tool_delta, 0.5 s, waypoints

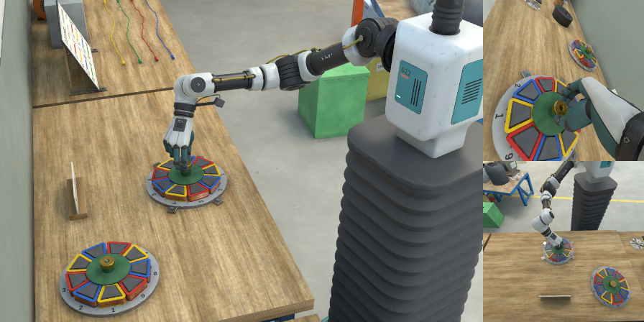R -171 1013 1463, 0 100 0, -24 0 -97, 28, tips 14 24 124, 23 67 125, 6 66 125, -10 43 56, -22 42 51. Base. Camera 1093, 0 57 82, 100 0 0

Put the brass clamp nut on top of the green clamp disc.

R500500512500500500485t501517496i499491498m499492497r500500499l501499500 B500500500
